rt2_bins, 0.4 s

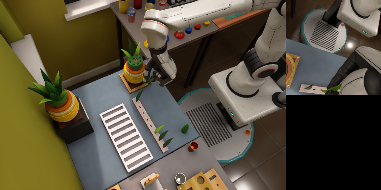R 550 -116 216, 50 -1 -86, -82 30 -48, 0, tips 21 54 176, 24 74 178, 9 64 89, -14 61 80, -31 59 72. Base. Camera 793 313 982, -22 -43 -88, -92 39 4

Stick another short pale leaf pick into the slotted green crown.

0 116 63 145 118 136 80 255 128 128 128 128 128 128 128 128 128 128 128 128 128 128 128 128 128 128
